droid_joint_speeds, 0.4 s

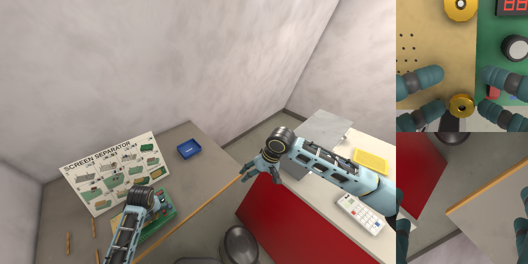R joints 47 61 -56 116 70 -94 -42, 418 -258 255, 0 0 -100, 0 100 0, 112, tips 19 -66 131, 19 66 131, -19 66 131, -19 -66 131. L joints -19 -1 -8 118 -7 -96 131, 328 202 95, 7 5 -100, 58 -82 0, 29, tips 19 22 109, 19 -22 109, -19 -23 109, -19 23 109. Torso joints 920. Base. Head 0 43. Camera 135 -2 776, 73 0 -68, 0 -100 0

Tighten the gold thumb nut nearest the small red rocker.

[0.00, 0.00, 0.00, 0.00, 0.00, 0.00, 0.00, 0.00, 0.000, 0.000, 0.000, 0.000, 0.000, 0.000, 0.000, 0.000, 0.000, 0.000, 0.000, 0.000, 0.00, 0.00, 0.00, 0.00, 0.00, 0.00, 0.00, 0.83, 0.000, -0.012, 0.000, 0.000, 0.012, 0.001, 0.000, 0.025, 0.000, 0.000, -0.012, 0.000, 0.000, 0.000, 0.000, 0.000, 0.00, 0.00]
